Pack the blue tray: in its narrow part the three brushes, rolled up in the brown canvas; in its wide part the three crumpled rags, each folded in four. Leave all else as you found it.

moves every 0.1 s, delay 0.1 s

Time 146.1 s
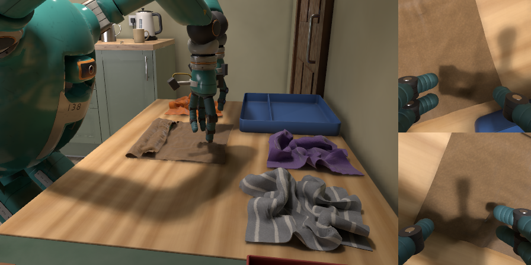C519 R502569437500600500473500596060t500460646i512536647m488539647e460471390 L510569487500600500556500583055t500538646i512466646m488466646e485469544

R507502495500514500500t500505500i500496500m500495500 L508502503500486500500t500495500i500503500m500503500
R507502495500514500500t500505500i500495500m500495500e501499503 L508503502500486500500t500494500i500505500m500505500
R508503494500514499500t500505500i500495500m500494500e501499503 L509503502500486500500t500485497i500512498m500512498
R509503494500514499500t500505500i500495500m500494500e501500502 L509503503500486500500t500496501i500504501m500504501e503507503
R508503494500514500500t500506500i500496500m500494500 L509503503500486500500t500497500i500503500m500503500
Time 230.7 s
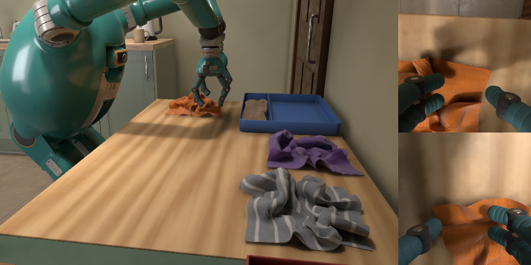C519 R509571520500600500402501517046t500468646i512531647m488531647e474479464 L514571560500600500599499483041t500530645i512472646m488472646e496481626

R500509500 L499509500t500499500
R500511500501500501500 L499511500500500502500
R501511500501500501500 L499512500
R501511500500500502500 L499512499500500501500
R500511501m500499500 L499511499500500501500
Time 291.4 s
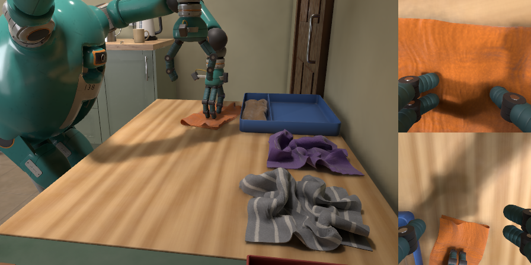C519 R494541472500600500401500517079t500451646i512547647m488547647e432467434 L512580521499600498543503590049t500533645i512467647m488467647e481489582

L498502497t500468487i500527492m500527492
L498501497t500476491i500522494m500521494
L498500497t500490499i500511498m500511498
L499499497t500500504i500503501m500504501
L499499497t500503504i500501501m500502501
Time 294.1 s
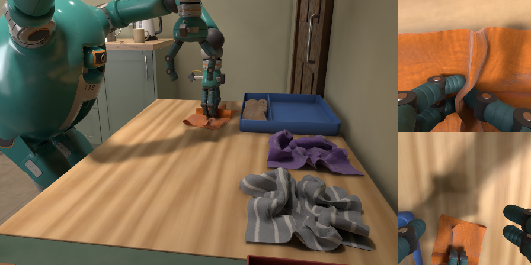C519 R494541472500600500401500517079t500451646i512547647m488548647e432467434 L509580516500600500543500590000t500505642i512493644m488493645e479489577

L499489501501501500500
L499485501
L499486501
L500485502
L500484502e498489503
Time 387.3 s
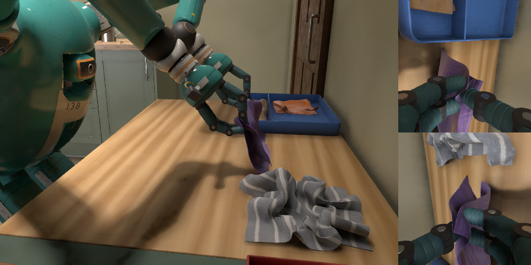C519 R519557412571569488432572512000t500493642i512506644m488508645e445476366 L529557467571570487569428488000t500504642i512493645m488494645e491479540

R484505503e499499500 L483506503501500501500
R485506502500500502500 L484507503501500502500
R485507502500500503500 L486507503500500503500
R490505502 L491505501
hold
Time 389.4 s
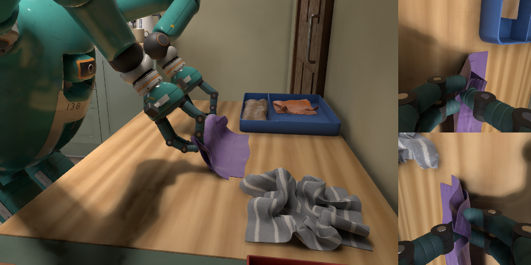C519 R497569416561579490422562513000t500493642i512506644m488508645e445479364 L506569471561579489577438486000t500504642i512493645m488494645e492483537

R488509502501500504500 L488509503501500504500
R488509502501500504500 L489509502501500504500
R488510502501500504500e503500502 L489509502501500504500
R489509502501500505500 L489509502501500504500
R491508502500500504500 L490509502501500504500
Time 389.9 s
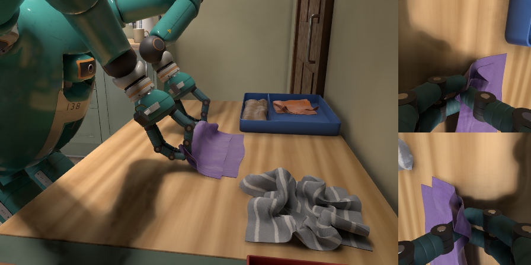C519 R490574417555583491418556514000t500493642i512506644m488508645e446480364 L500574472555583490582444485000t500504642i512493645m488494645e493485536

R494506501500500503500 L494506501500500503500
R498502500
hold
hold
R502500500t500522487i500482491m500480490 L502500500
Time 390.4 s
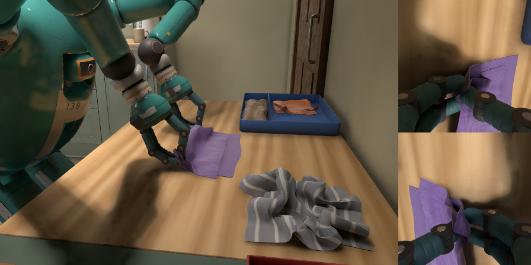C519 R487576417551585491416552514000t500493642i512506644m488508645e447481365 L497576473551585491584448485000t500504642i512493645m488494645e494487536

R503500500t500519489i500485493m500483492 L503500500t500484491i500515493m500514493
R503499500t500514493i500490495m500488494 L503500500t500499499i500503498m500502499
R503499499t500501500i500501500m500499499 L502499500t500510503i500493501m500493501
R502499499t500490503i500509502m500508501 L502498499t500514504i500490502m500489502
R501498500t500489503i500509502m500508501 L502498499t500513504i500491502m500490502
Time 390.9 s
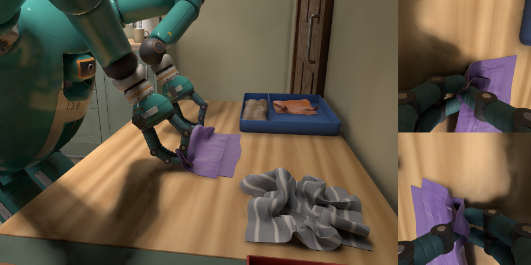C519 R489576417551585491416552514000t500493643i512507645m488508645e447480365 L498576473551585491584448485000t500507642i512492645m488492645e493487537

R501498500t500486503i500512502m500512502 L501498500t500510501i500492501m500491501
R501498500t500494501i500506501m500506501 L501498500t500504500i500496500m500496500
R500498500t500494500i500507500m500507500 L500498500t500505500i500494500m500495500
R500497500t500497500i500503500m500504500 L500497500t500503500i500496500
R498496500t500495500i500505500m500505500 L498496500t500504500i500495500m500495500
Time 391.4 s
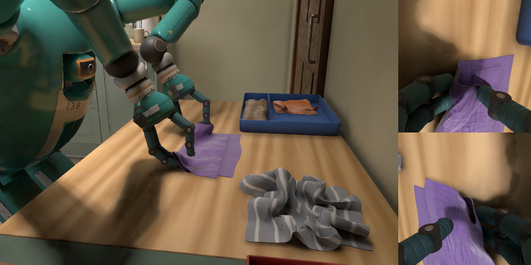C519 R489575417551585491416552514023t500479646i512520647m488519647e446480365 L499575473551585491584448485024t500521646i512481647m488480647e493486537

R496495501500500501500 L496495501500500501500t500503500
R493493501501500503500t500496500i500505500m500504500 L493493501501500503500t500504500i500496500m500496500
R491491501501500504500t500497500m500503500 L491491502501500504500i500497500m500497500
R490490501501500505500t500496500i500504500m500504500 L490490502501500505500t500504500i500496500m500496500
R490489502501500505500i500503500 L490489502501500506500
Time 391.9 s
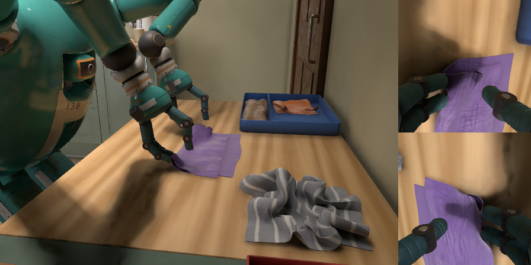C519 R486572417548587492414549515035t500473646i512526647m488526647e444477364 L496572473548587491586451485035t500527646i512474647m488474647e493483538

R493489501500500505500t500496500i500504500m500504500 L493489501501500506500t500504500i500496500m500496500
R496489501500500506500 L495489500501500506500
R499489500501501506500 L499489500501499506500
R502489499501501506500t500498500m500502500 L501489500501499506500t500501500i500498500m500498500
R504489499501500506500t500499500i500501500 L504489500502500506500t500501500e496490505
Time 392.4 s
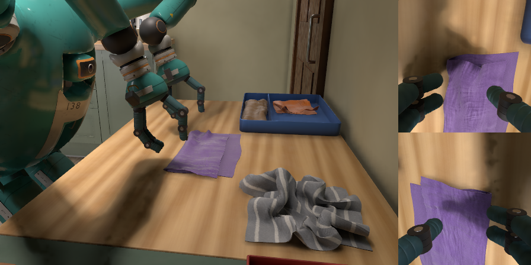C519 R483566418539592493410540516044t500469646i512530647m488530647e440471363 L492566474539592493591461484044t500531646i512470647m488470647e491479541

R506488499501500507500t500499500i500501500 L506489499501500507500
R507488498501500507500 L507488498501500507500
R509488498501500508500t500499500i500501500m500501500 L508488498501500508500t500501500i500499500m500499500
R511488497501500508500 L511487498501500508500
R513487497502500508500i500501500 L513488498502500509500t500501500m500499500
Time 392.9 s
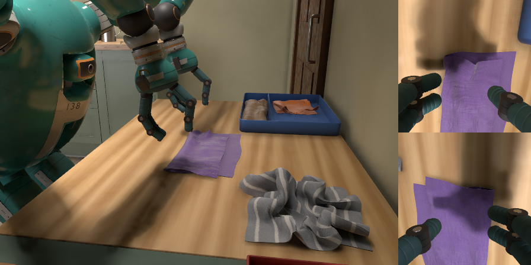C519 R486560417527596495405527517047t500467646i512531647m488531647e437467364 L495560473527596495595473484047t500532646i512469647m488469647e489475545

R515487497502500509500 L515488498502500509500
R516487496501500510500t500499500i500501500m500501500 L516487497502500509500t500501500i500499500m500499500
R518487495501500510500 L518487497502500509500
R518488496502500509500 L518488497502500509500
R512492498 L512492498501500506500
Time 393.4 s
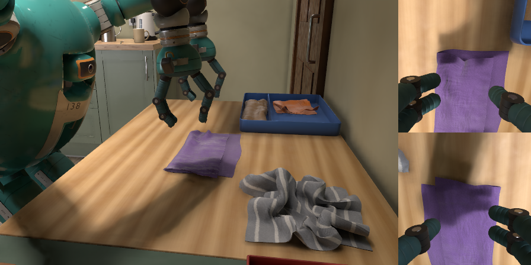C519 R493553415510600498402510517049t500466646i512532647m488532647e440467367 L503553472510599498598490483049t500533646i512468647m488468647e490476545

R504497499500500502500
hold
hold
R506504495500500497500t500497500i500503500m500503500
R512507489499500495500t500496500i500504500m500504500
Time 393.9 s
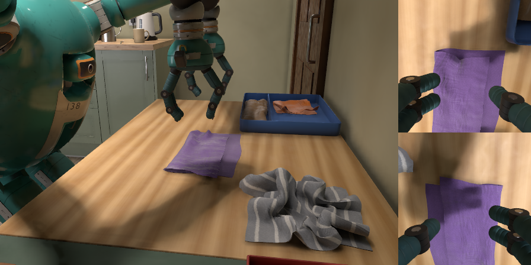C519 R496551415505600499402505517049t500466646i512532647m488533647e442467368 L506551471505600499598495483049t500534646i512467647m488467647e490477544

R514508487499500494500t500495500i500505500m500505500
R514508488499500494500
R513508489499500495500t500495500i500505500m500505500
R513508489499500495500e500502499
R512508489499500495500t500495500i500506500m500506500 Le499497499
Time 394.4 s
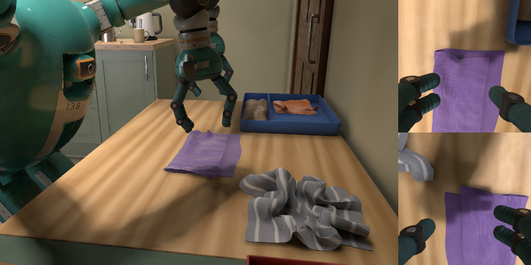C519 R503555409514599498402514517060t500461646i512538647m488538647e442470366 L506551471505600499598495483049t500534646i512467647m488467647e490477544

R512507491499500495500i500504500m500504500
R511507491499500496500t500495500i500506500m500506500
R510507492500500496500i500504500m500504500
R510507493500500496500t500494500i500506500m500505500
R510507493499500496500i500504500m500504500
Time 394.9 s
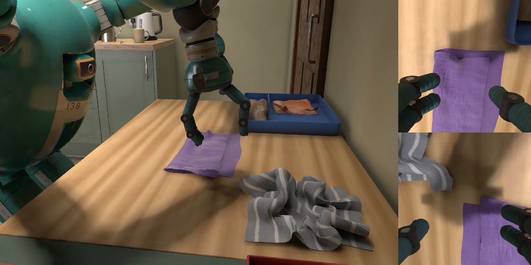C519 R510559404522597496404522517074t500454646i512545647m488545647e442472365 L506551471505600499598495483049t500534646i512467647m488467647e490476544

R509507495499500497500t500494500i500505500m500505500
R508506496500500497500t500497500
R507506497500500497500t500495500i500505500m500505500
R507506497499500497500t500497500i500503500
R506506498t500495500i500505500m500506500
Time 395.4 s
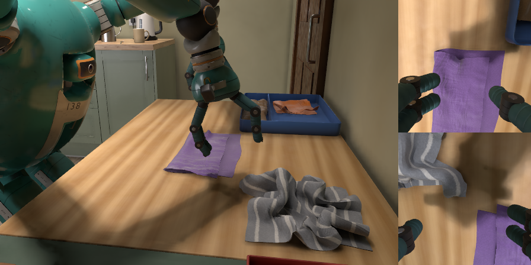C519 R514562401528596496405528517087t500447646i512552647m488551647e443474365 L506551471505600499598495483049t500534646i512467647m488467647e490476544

R506506499500500498500t500497500i500503500m500503500
R506506500500500498500t500495500i500506500m500505500
R505506500500500498500t500497500i500503500m500503500
R505506499500500498500t500495500i500506500m500506500
R505505499500500498500i500503500m500503500
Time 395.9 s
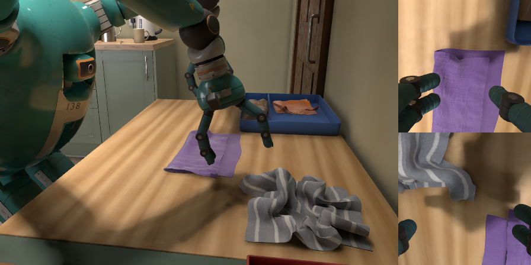C519 R518566400531595495407532516100t500441646i512558647m488558647e445476366 L506551471505600499598495483049t500534646i512467647m488467647e490476544

R504505499499500498500t500494499i500506499m500505499
R504505500t500497499i500503499
R504506500500500499500t500495500i500505500m500506500
R503505499i500504500m500504500
R501503500
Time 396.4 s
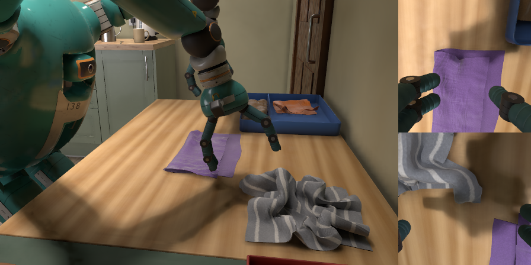C519 R520569400534594494408534516113t500435645i512564647m488565647e447478366 L506551471505600499598495483049t500534646i512467647m488467647e490476544

Re501498502
R500500500
hold
Rt500497500i500503500m500503500
R501503500
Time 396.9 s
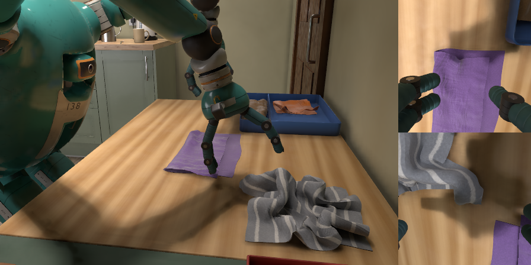C519 R520569400534594494408535516118t500432646i512567647m488567647e447478367 L506551471505600499598495483049t500534646i512467647m488467647e490476544

R502505500500500499500t500497500i500503500m500503500
R502506500
R502507500t500498500i500502500m500502500
R502507499i500501500
R502507500t500498500i500502500m500502500
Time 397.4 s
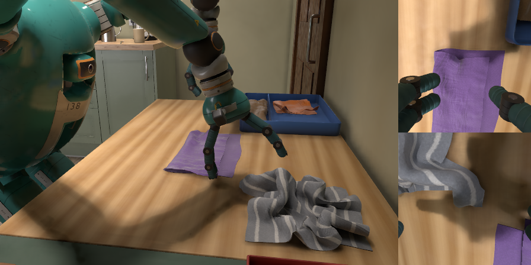C519 R521572400535594494408535516126t500427646i512572646m488572646e448479367 L506551471505600499598495483049t500534646i512467647m488467647e490476544

R501506500
R501504500
R502503500
R504503499
R506503499
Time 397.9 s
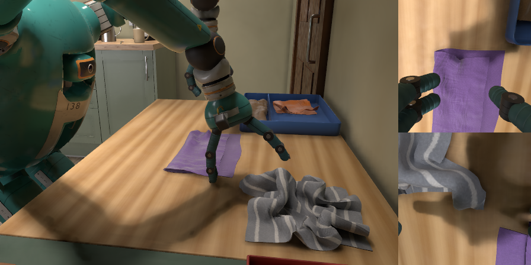C519 R522574399534594495408535516126t500426646i512574646m488574646e449480368 L506551471505600499598495483049t500534646i512467647m488467647e490476544

R507502499m500498501
R508502499m500496502
R509502498m500495502
R509502498
R509502498m500494503
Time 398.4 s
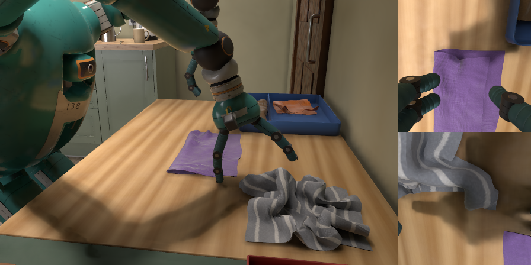C519 R526574399534594495408534516126t500426646i512573646m488576645e451482369 L506551472505600499598495483049t500534646i512467647m488467647e490476544

R508502499m500494503e504499505
R507502498m500493503
R506502499
R504502499m500493502
R502500499
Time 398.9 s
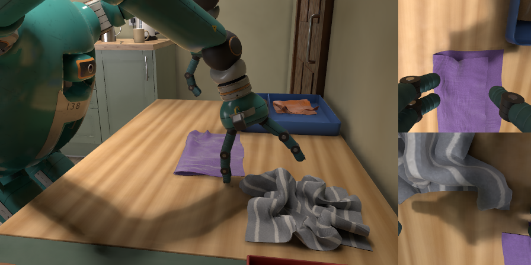C519 R529574399534594495407534516126t500426646i512573646m488574647e453482371 L506551472505600499598495483049t500534646i512467647m488467647e490476544

R501498499
R501493499
R500488500m500501500
R499485500m500504499
R499486500
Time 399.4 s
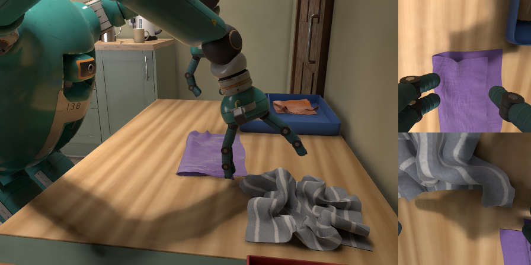C519 R530570399535594494408535516126t500426646i512573646m488569648e452481370 L506551471505600499598495483049t500534646i512467647m488467647e490476544

R499491500m500503499
hold
hold
hold
R500501501503500500500 L508500485499506498500t500501500i500499500m500499500
R501500502506500500500 L515501470498511496500t500502500i500498500
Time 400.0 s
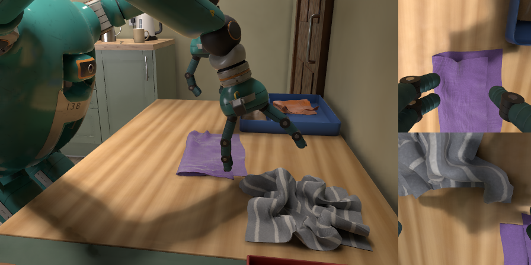C519 R529567399535593494408535516126t500426646i512573646m488573647e451479370 L506551471505600499598495483049t500534646i512467647m488467647e490476544

R501500501507500500500 L518502464497513494500m500499500
R501500502507500500500 L518503466497513494500m500498500e502507475
R501500502506500499500 L517503469497512495500e501506475
R501500502506500499500 L516504470497511495500t500501500i500499500
R501499502507500499500 L515505471497511495500
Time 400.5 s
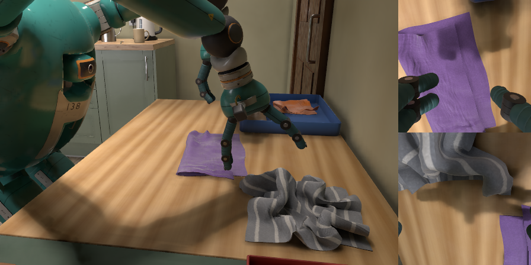C519 R530567400535593505408534520126t500426646i512573646m488573647e449481367 L515552455513599493592486462052t500535646i512466647m488466647e491480531

R501500501506500500500 L515505472498511495500t500502500i500498500m500499500
R501500502505499500500 L514505474498510495500t500501500i500499500
R500500502505499500500 L513506475498509495500t500501500i500499500m500498500
R500501501504500500500 L512507477497508496500t500501500i500499500m500499500
R501500501504500499500 L511507478497507496500i500498500m500498500
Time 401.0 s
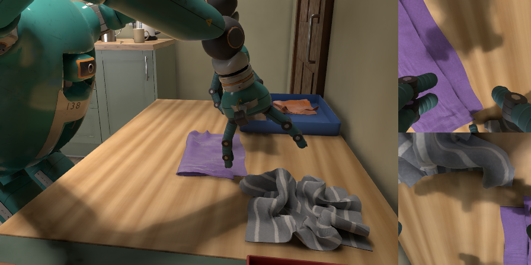C519 R530567401536592515408532523126t500426646i512573646m488573647e447484364 L523555440519597486581476446055t500537646i512465647m488465647e491486519

R501500502503500499500 L510507480498506496500t500501500m500499500e497507483
R500500501503500500500e499500499 L508507482498505496500t500501500m500499500e497505484
L507507484498504497500t500501500m500499500
R501499501501500500500 L507508486498503497500t500502500i500499500
R500502501 L505509487498503497500m500499500
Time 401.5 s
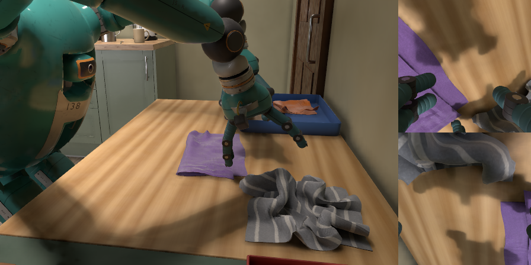C519 R530567402537591520408531525126t500426646i512573646m488573647e446485363 L528558429523595480573469439057t500538646i512463647m488463647e490491511

L504508488498502498500t500501500m500499500
R500501500 L503509490498501498500
R500501500 L503511491498500498500
R500502501 L502513492499500498500
R500503501 L502514493499500498500
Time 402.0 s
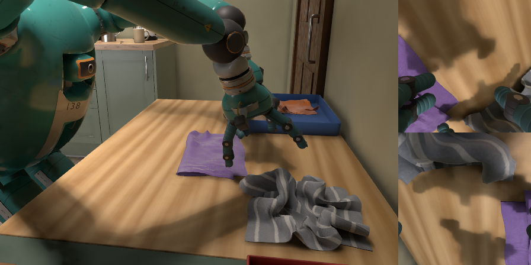C519 R530567402536591520408531525126t500426646i512573646m488573647e447485363 L530564423526593476570464438059t500539646i512463647m488462646e489495506

R500503500 L502515493499500498500
R501502500 L502515494
R501502500 L501514496499500499500
R500503500 L500512498
R500504500 L500509499
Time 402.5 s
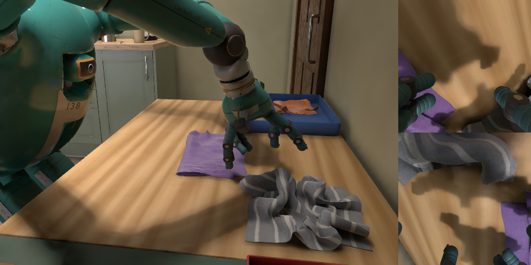C519 R531569402536591520408531525126t500426646i512573646m488573647e447486363 L531571420529592475569462439059t500539646i512463647m488462646e488501503

R500504500 L500508499
R500503500 L500508500
R500503500 L500507500
R500505500 L500506500
R500506500 L500504500
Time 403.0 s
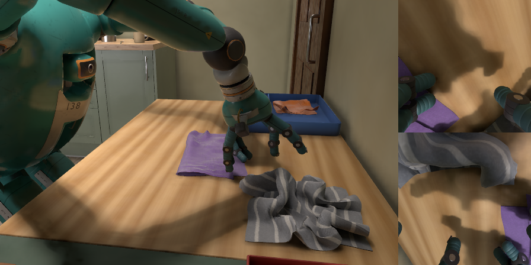C519 R531571402536591520408531525126t500426646i512573646m488573647e448487363 L531576419529592474569461439059t500539646i512463647m488462646e488504502

R500506500 L500502500
R500506500 L500501500
R500506500
R500504501
R501502500
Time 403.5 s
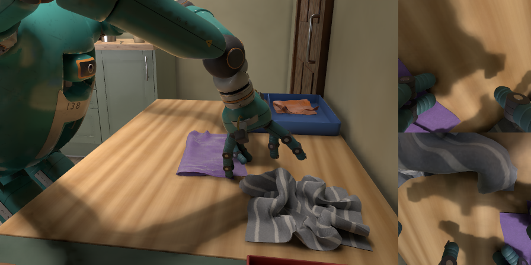C519 R531574402536591520408531525126t500426646i512574646m488573647e448488363 L531577419529592475569461439059t500539646i512463647m488463646e488504502

Lm500499500
R502502500i500499501
R503502500 Lm500498501
R504502500
R505502499i500496501
